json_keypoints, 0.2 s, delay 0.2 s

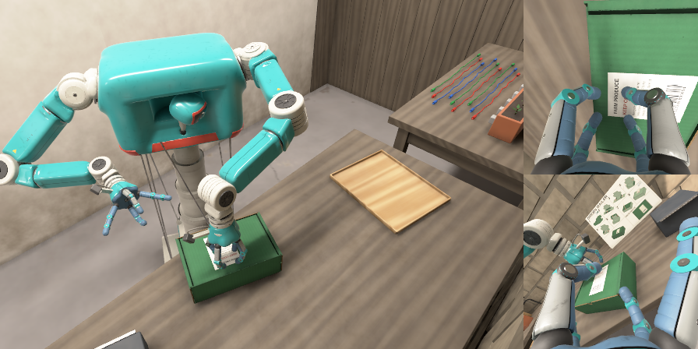R 399 -158 948, 89 44 -13, -12 -7 -99, 39, tips 0 -26 123, 96 0 108, 0 26 123, -91 0 113. L 554 44 886, 15 1 -99, -61 -79 -10, 42, tips 0 28 124, 27 0 123, 0 -27 123, -36 0 126. Base. Camera 1105 -14 1676, -71 20 -67, 29 96 -2
{"right": {"points": [292.6, -210.7, 964.1, 402.6, -155.9, 977.4, 395.8, -159.7, 919.0], "thumb": [0.0, -26.1, 123.0], "index": [96.2, 0.0, 108.1], "middle": [0.0, 26.1, 122.8], "ring": [-90.9, 0.0, 113.2]}, "left": {"points": [535.6, 42.7, 1004.4, 535.1, 19.2, 882.8, 572.5, 67.8, 888.8], "thumb": [0.0, 28.1, 123.5], "index": [26.8, 0.0, 123.1], "middle": [0.0, -26.9, 123.4], "ring": [-36.3, 0.0, 125.7]}, "base": [0.0, 0.0, 0.000]}

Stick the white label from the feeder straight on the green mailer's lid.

{"right": {"points": [292.4, -211.0, 964.2, 402.3, -156.1, 977.3, 395.5, -159.9, 919.2], "index": [96.3, 0.0, 108.0], "middle": [0.0, 26.2, 122.7], "ring": [-95.5, 0.0, 108.9]}, "left": {"points": [507.4, 38.3, 1003.7, 490.6, 13.5, 883.6, 527.9, 61.0, 883.8], "thumb": [0.0, 26.8, 123.6], "index": [26.8, 0.0, 123.0], "middle": [0.0, -27.5, 123.1], "ring": [-26.9, 0.0, 123.8]}, "base": [0.1, 0.0, 0.000]}
